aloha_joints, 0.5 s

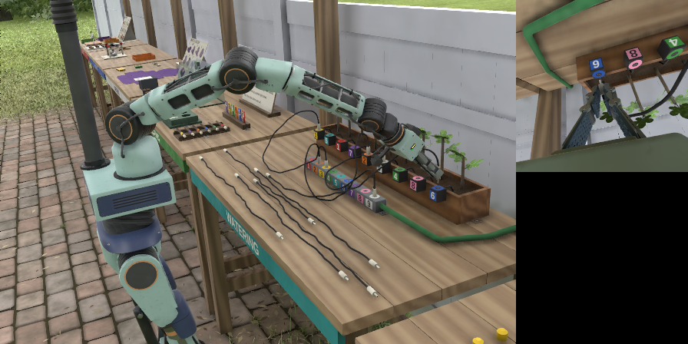R joints 43 63 21 59 21 24 -55, 777 -351 1011, 71 0 -71, 0 100 0, 10. Torso joints 440. Base. Camera -160 -1485 1595, 32 87 -36, 92 -38 -9
[0.743, 1.103, 0.363, 1.026, 0.358, 0.423, -0.965, 0.07, 0.440, 0.000, 0.000, 0.000]

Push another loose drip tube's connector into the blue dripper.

[0.743, 1.103, 0.363, 1.026, 0.358, 0.423, -0.965, 0.00, 0.440, 0.000, 0.000, 0.000]
